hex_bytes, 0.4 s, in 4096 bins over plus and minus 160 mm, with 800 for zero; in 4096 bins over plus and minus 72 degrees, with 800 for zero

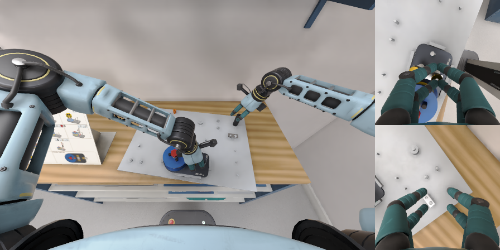R 248 444 422, -21 96 21, 71 0 70, 37, tips 19 -27 131, 19 27 131, -19 27 131, -19 -27 131. L 38 492 202, 25 97 4, 18 0 -98, 0, tips 19 6 130, 19 -7 130, -19 -5 129, -19 8 129. Base. Head 0 52. Camera 587, 0 78 62, 100 0 0

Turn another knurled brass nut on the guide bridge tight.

800800800800800800AA58008008008008008008008008008008008007D387E7E96C17FFC99FFF800800800800800800800800800800800800800800800800800
